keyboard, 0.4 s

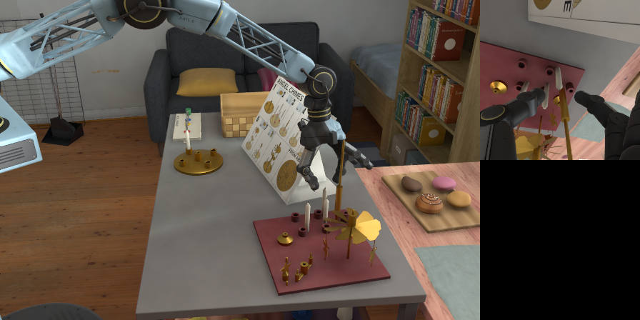R 221 668 1110, 13 98 -12, 91 -7 42, 46, tips 0 -36 176, 30 122 159, 0 34 178, -30 125 157. Camera 798, -1 48 88, 100 2 0

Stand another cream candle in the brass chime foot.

> f33 x30 thumb 0 13 0 middle 0 -14 0
